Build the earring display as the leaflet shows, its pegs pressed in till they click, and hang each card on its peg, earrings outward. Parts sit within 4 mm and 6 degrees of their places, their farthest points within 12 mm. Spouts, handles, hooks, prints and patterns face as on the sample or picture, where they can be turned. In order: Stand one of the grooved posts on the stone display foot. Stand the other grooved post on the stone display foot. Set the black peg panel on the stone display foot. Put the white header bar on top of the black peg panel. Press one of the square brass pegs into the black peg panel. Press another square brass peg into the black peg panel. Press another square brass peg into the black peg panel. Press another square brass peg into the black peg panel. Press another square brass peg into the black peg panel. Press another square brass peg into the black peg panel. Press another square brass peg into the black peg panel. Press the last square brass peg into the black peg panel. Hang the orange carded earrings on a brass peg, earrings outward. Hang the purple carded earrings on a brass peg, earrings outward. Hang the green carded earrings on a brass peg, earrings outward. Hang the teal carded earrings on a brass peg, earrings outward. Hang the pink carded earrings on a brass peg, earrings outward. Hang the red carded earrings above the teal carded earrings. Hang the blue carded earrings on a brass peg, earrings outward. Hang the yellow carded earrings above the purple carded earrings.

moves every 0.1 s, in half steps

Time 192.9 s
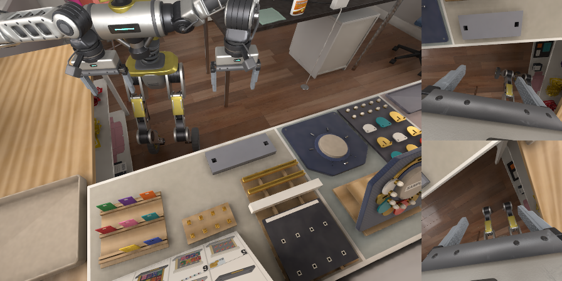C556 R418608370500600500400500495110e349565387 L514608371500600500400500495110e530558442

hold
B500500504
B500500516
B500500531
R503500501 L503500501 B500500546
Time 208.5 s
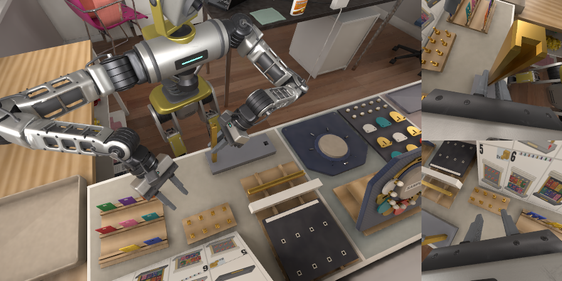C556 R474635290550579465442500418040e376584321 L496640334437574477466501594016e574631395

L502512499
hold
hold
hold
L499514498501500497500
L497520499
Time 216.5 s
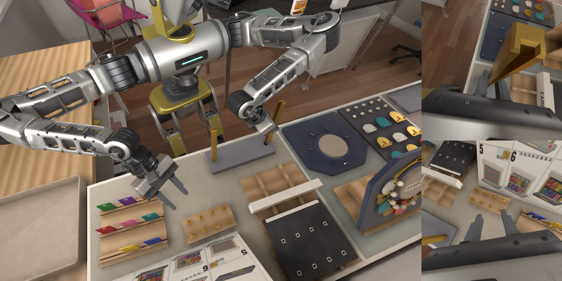C556 R474635290550579465442500418040e376584321 L551636354563574522534500406016e572571382

L499500498500500500500
hold
hold
L498504501
L498508501e492492496
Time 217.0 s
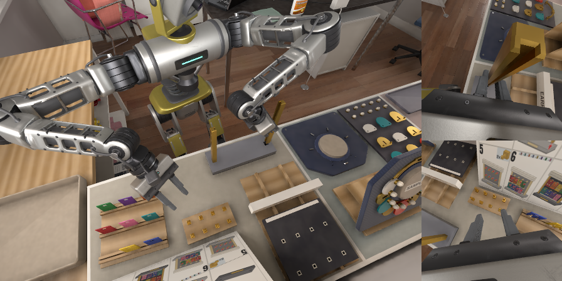C556 R474635290550579465442500418040e376584321 L551637354563574522534500406016e571572382

L497510499e487488494
L497512499e490490495
L497516499e489494493
L500516500e490492495
L500514500e490492495
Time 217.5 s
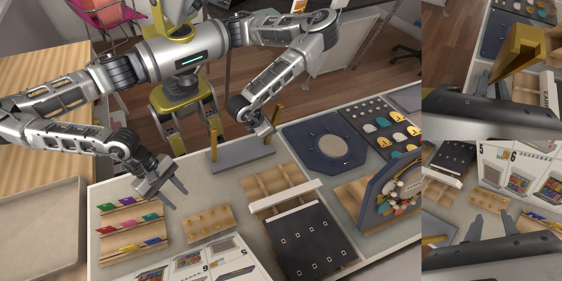C556 R474635290550579465442500418040e376584321 L551640354563574523534500406016e569569380

L500512500e491490497
hold
hold
hold
L502512499
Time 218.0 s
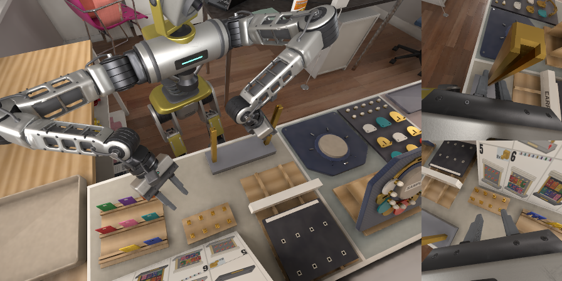C556 R474635290550579465442500418040e376584321 L551641354563574523534500406016e567567380

L504520501499500503500
L504526501
L503526501
L502518499
L502514499
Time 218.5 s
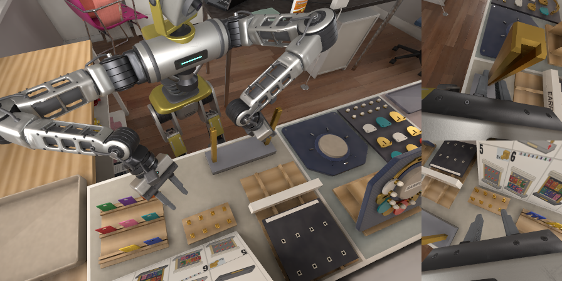C556 R474635290550579464442500418040e376584321 L551644354563574523534500406016e567569379

L500508500
L500504500500500500500
hold
L500504500500500500518
hold
